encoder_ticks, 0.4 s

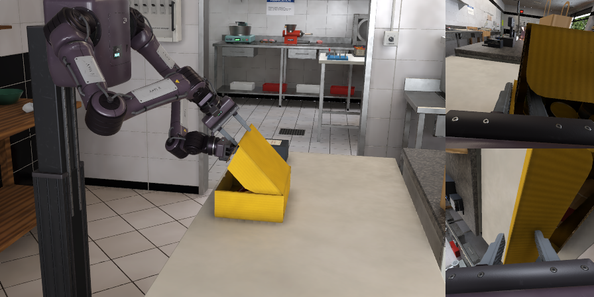R joints 39 34 -57 111 -45 -55 -2, 529 -9 225, 62 31 -72, -65 -31 -69, 50. L joints 36 29 -106 81 79 -35 -131, 549 131 134, 100 4 -8, 4 -100 3, 24. Torso joints 897. Base. Camera 795 -1591 627, -19 94 -27, 98 20 1
2496,2433,1403,3311,1533,1424,2025,50,2459,2379,843,2966,2942,1653,552,24,897,0,0,2048

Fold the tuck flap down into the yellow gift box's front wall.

2497,2435,1400,3308,1540,1426,2019,50,2416,2392,863,3009,2979,1685,496,24,897,0,0,2048
